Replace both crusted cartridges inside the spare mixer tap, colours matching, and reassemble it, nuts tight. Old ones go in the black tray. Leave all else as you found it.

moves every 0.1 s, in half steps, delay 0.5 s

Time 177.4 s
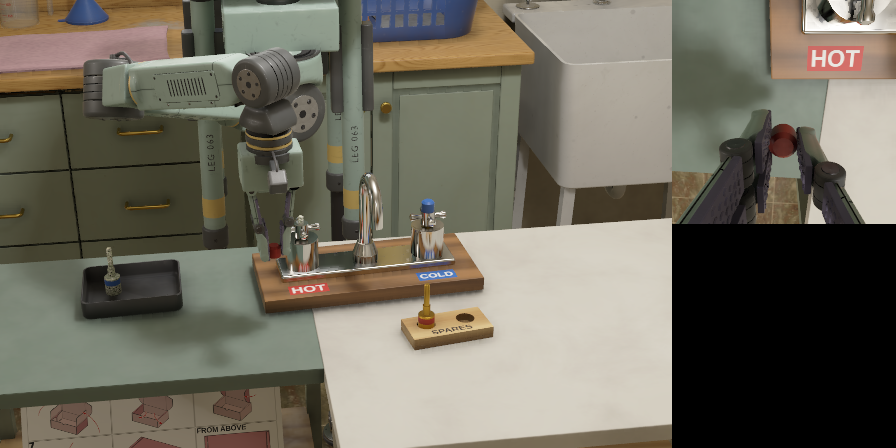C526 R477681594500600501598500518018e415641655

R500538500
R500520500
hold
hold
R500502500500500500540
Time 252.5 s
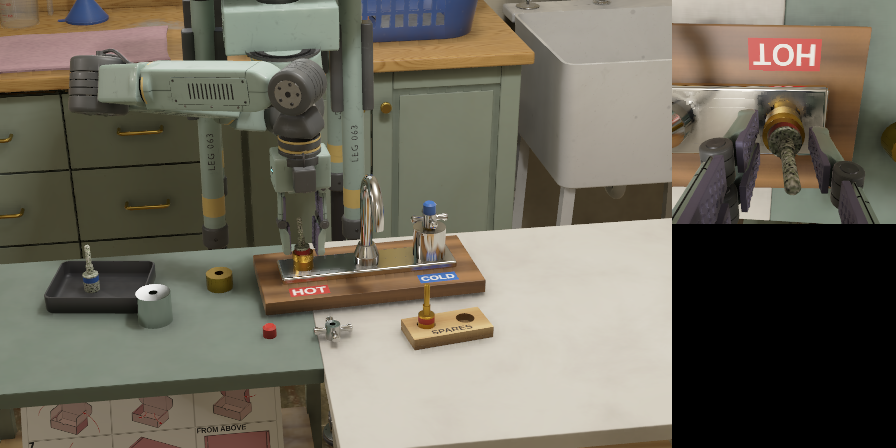C526 R487692622500600500402500481036e407642663

hold
hold
hold
hold
hold
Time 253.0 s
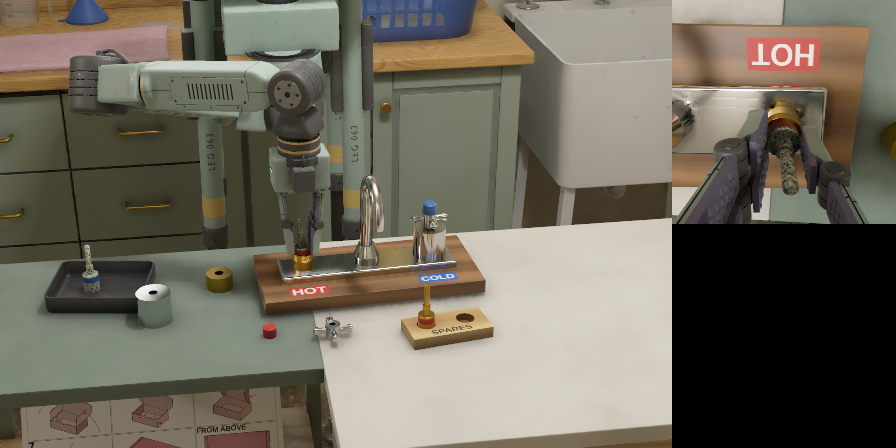C526 R487692622500600500402500481023e407642663

hold
R502498499500516500500
R502496499500534500500e505478506
R502496499500542500500
R502494499499544498500
R502494499499544498500
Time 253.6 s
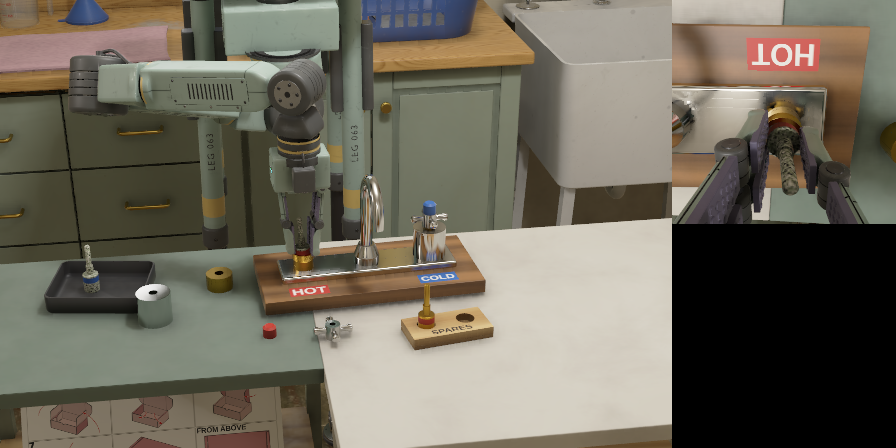C526 R487692622500600500402500481022e407642663

R502494499499542498500
R502492499499542498500e500502500
R502492499499542498500e498512496
R502492499499528498500e498510496
hold
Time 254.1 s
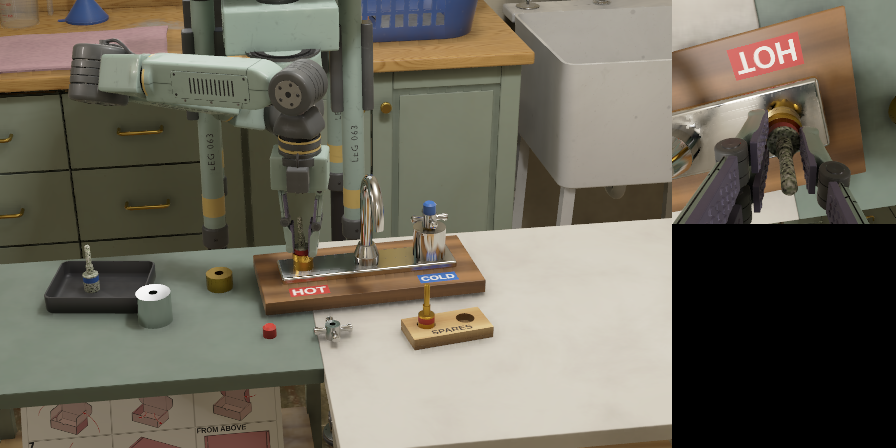C526 R487692622499600500401499511022e408638665

hold
hold
R504492498497528499500
R504492498497554499500
R502492499499568498500e499496503
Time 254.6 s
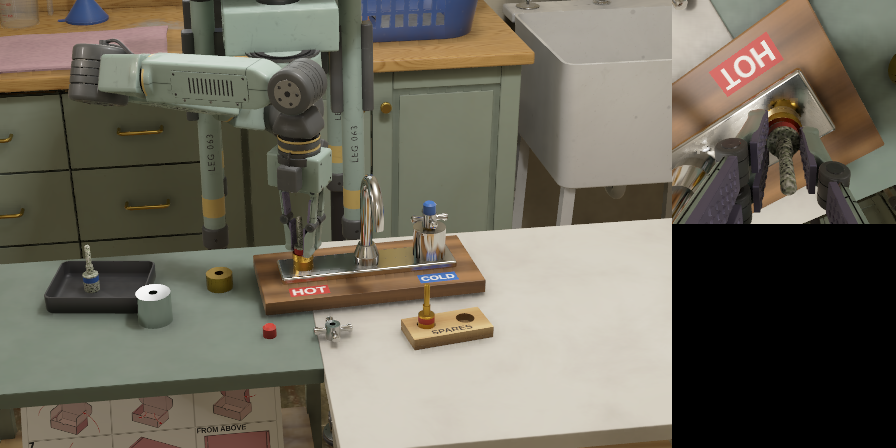C526 R487691623500600501408499539022e408638665

R502492499499568498500e498502501
R504492498499568498500e500494504
R504492498497568499500e500502500
R503492496497568499500e498500501
R503492496496570497500e497506499
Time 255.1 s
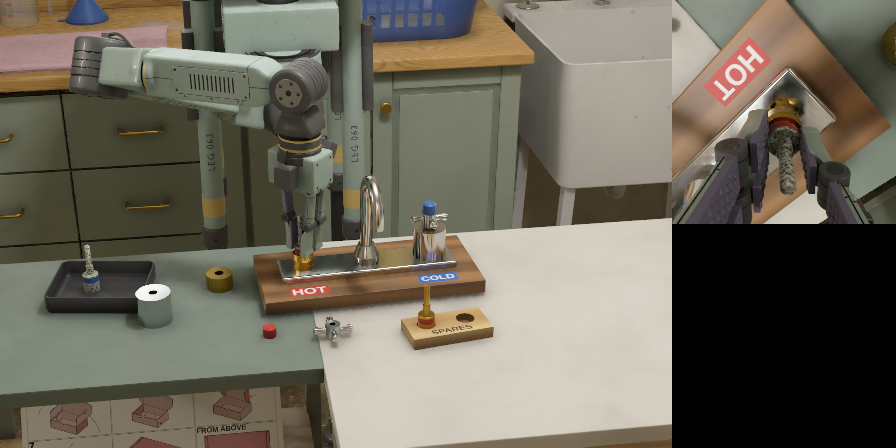C526 R487691623499600500420499560022e408636666

R503492496496570497500e497508499
R503492496497564499500e499498503
R503492496497542499500
hold
hold
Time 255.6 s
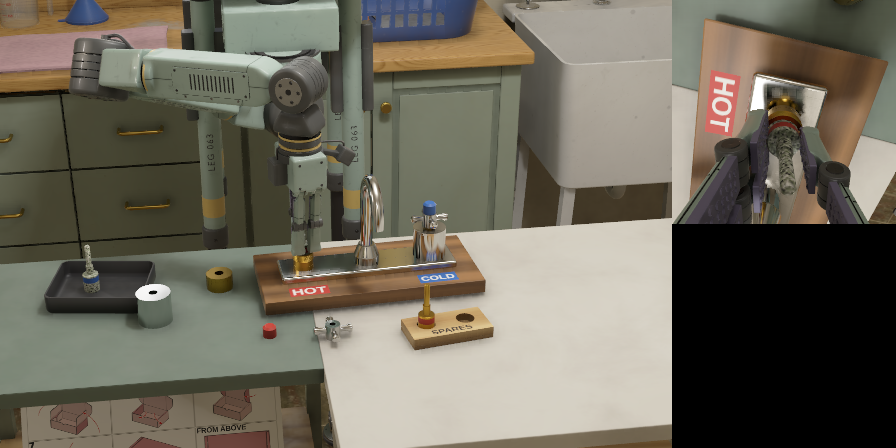C526 R487691623499600501468499595022e408636665

hold
R500492496499486498500
R500490496499458498500
R501490497497434499500
R501488497497424499500
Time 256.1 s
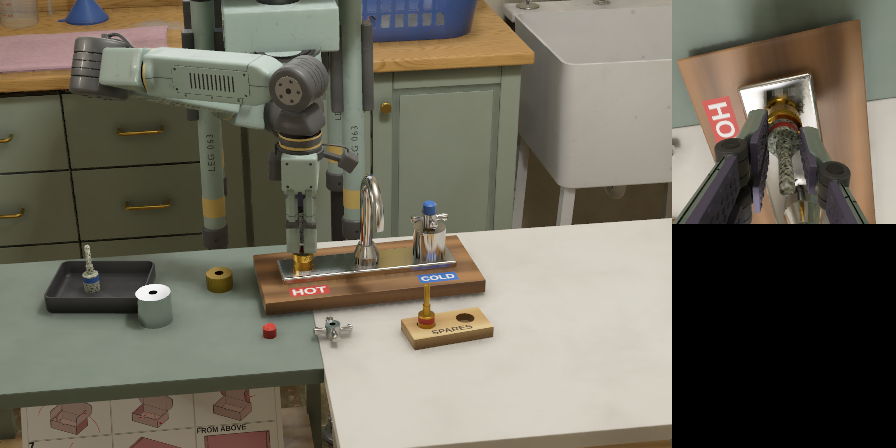C526 R487691623499600501503499600022e408636666

R501488497499422498500
R501488497499424498500
R502488499497424499500e502506495
R502488499497422499500e502488504
R502486499497422499500
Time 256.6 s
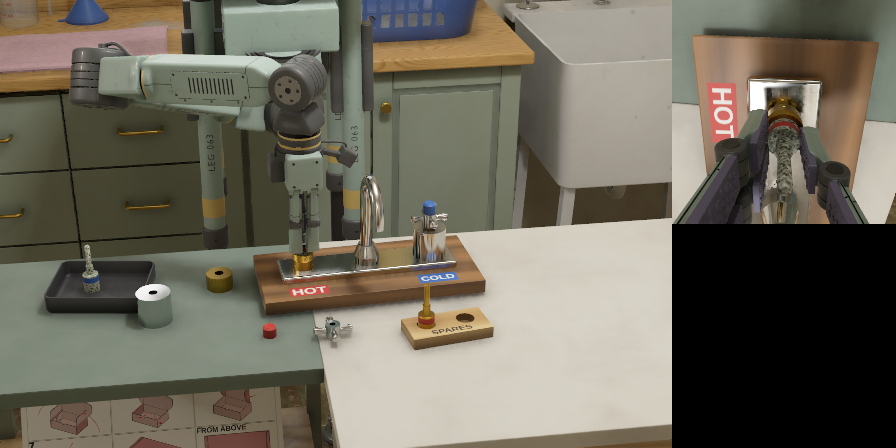C526 R487690623500600501472499596022e408640664

R502486499499422498500e501504497
R502486499500422500500e502494499
R502486499500424500500e502494499
R502486499499442498500e502490504
R502484499499470498500e501476511
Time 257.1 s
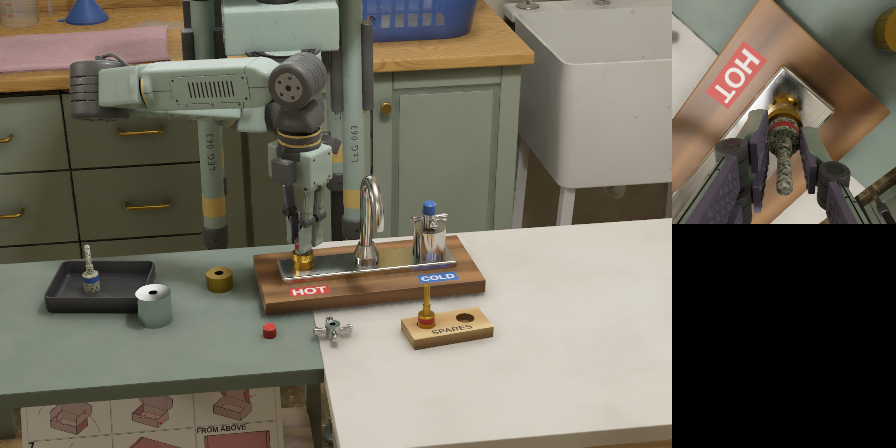C526 R487689623500600500419499559022e408644662

R502482499e502472512
R500480500
R500484500
R500492500
R500494500
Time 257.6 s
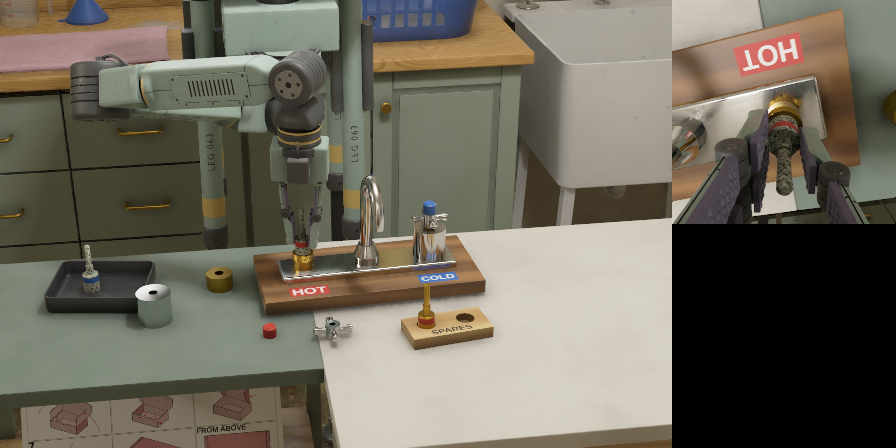C526 R487688622500600501400500503022e408644662

hold
hold
hold
R482492500500502500500
R461484498500504500500
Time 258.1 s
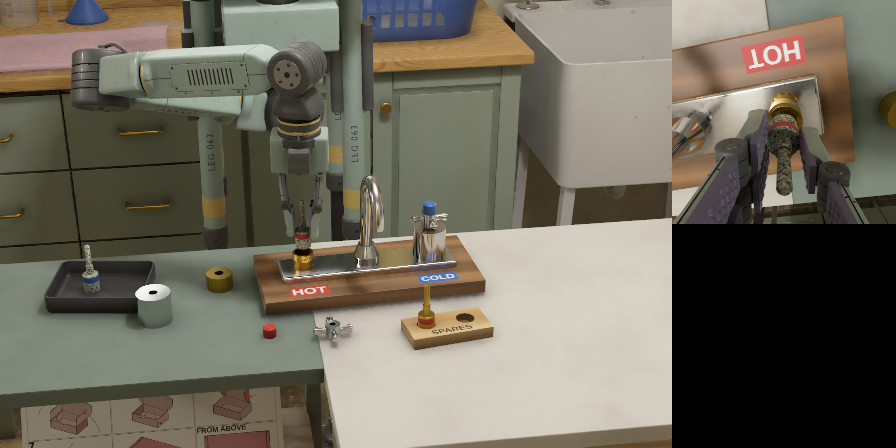C526 R487684622500600500400500501022e408640663

R432486495500506500500
R412496491500508500500
R399500492500508500500e459504573
R397500493501506502500e467484580
R397498493501506502500e471494574
R396500491501506502500e474506563
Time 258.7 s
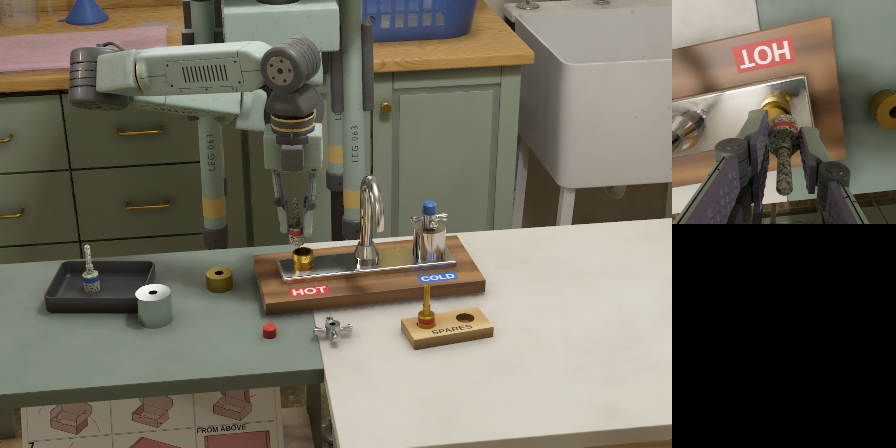C526 R484683622500600500400500503022e406640666

R399500492500506500500e484490565
R394500492499506503500e487486563
R397500493499506503500e487502549
R399502492500506500500e488512538
R401514492500508500500
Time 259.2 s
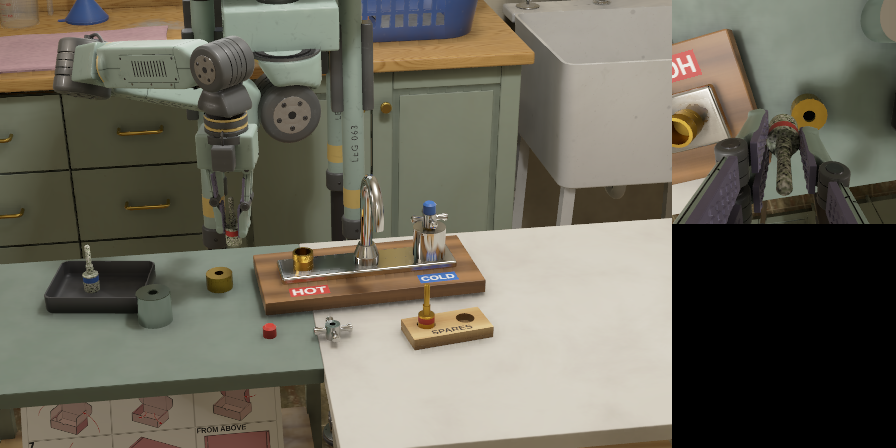C526 R458682620500600500400500509022e397642684

R409526493501508502500
R439538496499506503500
R470542495499506503500
R490528498
R497510499500502500500
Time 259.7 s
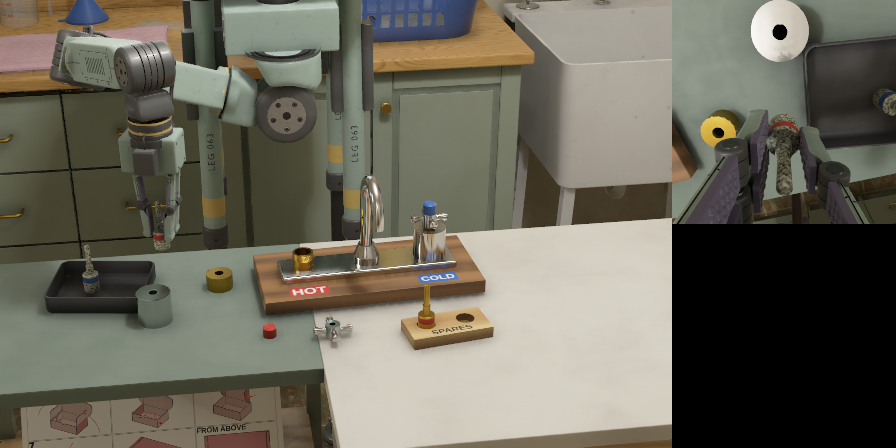C526 R431682618501600500401501514022e393642698

hold
hold
R500518500
R500536500
R500546500
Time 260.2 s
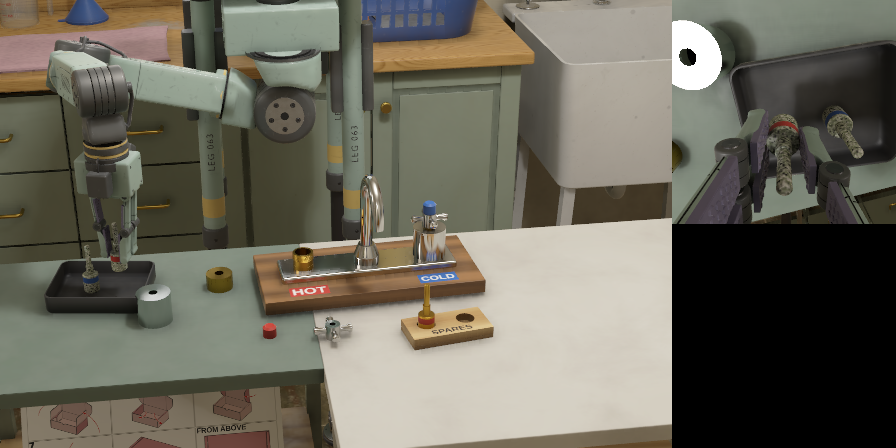C526 R417691617500600500402500520022e391648702

R500544500
R500532500
R500522500
R500510500
hold
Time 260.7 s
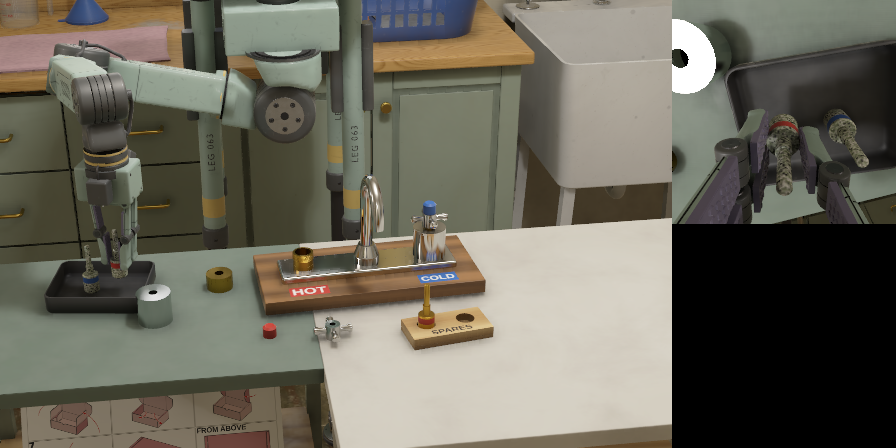C526 R417694617500600500402500520022e390650702

hold
R500500500500500500515
hold
hold
hold
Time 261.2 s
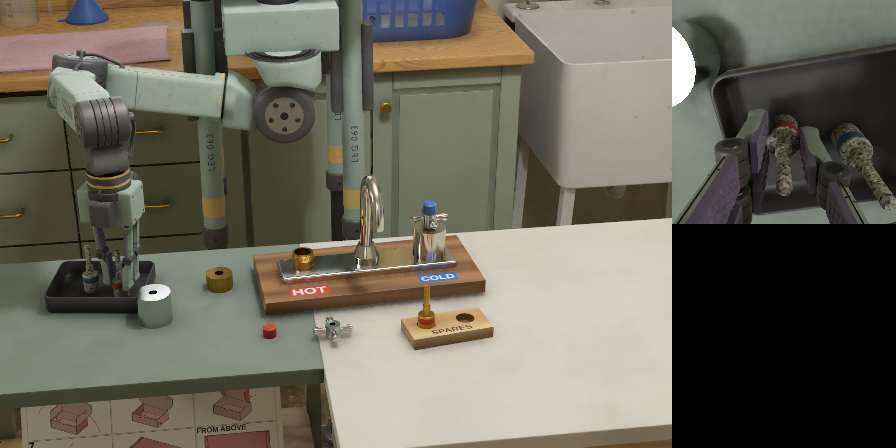C526 R417702617500600500402500520022e390654702

hold
hold
R500492500
R500478500
R502452499
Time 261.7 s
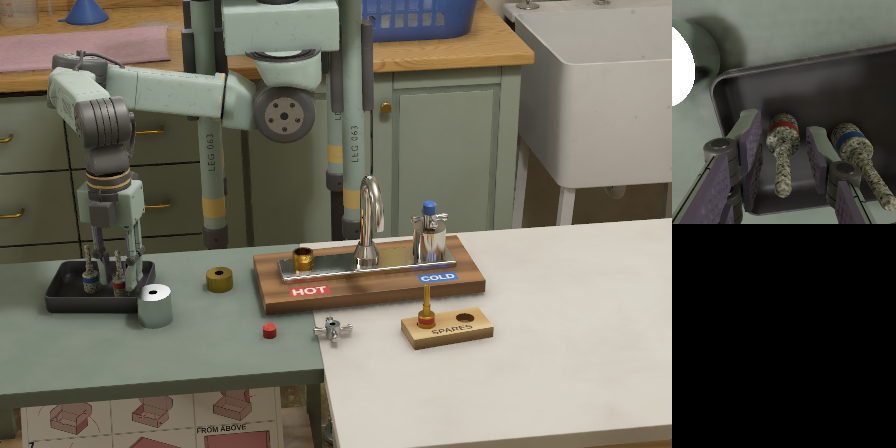C526 R417702617500600500402500520036e390654703

R502424499
R513412495
R536420491
R565444482
R592468473
